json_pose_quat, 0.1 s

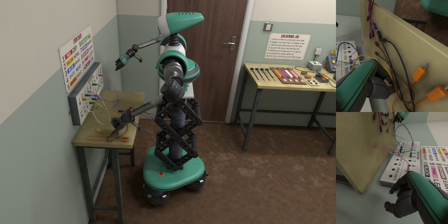R 479 -297 979, 75 0 -66, 0 100 1, 11, tips 15 29 124, 15 65 125, 6 44 74, -10 40 66, -22 39 60. L 382 355 822, 67 19 -72, -6 98 20, 0, tips 15 -40 125, 17 -51 126, 6 -45 63, -10 -43 56, -22 -42 51. Base. Camera 35 1625 1768, 1 -85 -52, -100 -3 4
{"right": {"position": [0.479, -0.297, 0.979], "rotation": [0.412, 0.004, 0.911, 0.004], "gripper": 0.011, "thumb": [0.015, 0.029, 0.124], "index": [0.015, 0.065, 0.125], "middle": [0.006, 0.044, 0.074], "ring": [-0.010, 0.040, 0.066], "little": [-0.022, 0.039, 0.060]}, "left": {"position": [0.382, 0.355, 0.822], "rotation": [0.360, 0.006, 0.927, 0.103], "gripper": 0.000, "thumb": [0.015, -0.040, 0.125], "index": [0.017, -0.051, 0.126], "middle": [0.006, -0.045, 0.063], "ring": [-0.010, -0.043, 0.056], "little": [-0.022, -0.042, 0.051]}, "base": [0.000, 0.000, 0.000]}

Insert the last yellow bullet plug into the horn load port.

{"right": {"gripper": 0.010, "index": [0.015, 0.064, 0.126], "middle": [0.006, 0.043, 0.073], "little": [-0.021, 0.039, 0.060]}, "left": {"position": [0.378, 0.366, 0.822], "rotation": [0.356, -0.028, 0.927, 0.117], "thumb": [0.016, -0.051, 0.121], "index": [0.019, -0.041, 0.122], "ring": [-0.010, -0.044, 0.055], "little": [-0.021, -0.042, 0.051]}}
